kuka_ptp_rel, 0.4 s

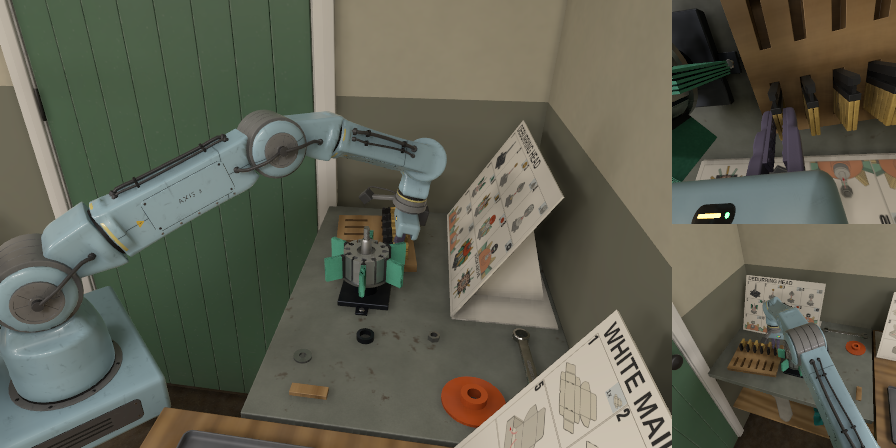R joints 6 64 -4 49 -17 93 1, 719 -67 54, -16 14 -98, 64 77 0, 9. Torso joints 480. Camera 63 -749 606, 52 71 -47, 81 -59 -1

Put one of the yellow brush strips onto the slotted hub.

PTP_REL {A1 0.00, A2 -0.33, A3 -0.05, A4 0.00, A5 -0.18, A6 0.42, A7 -0.16}
GRIP(0.0)
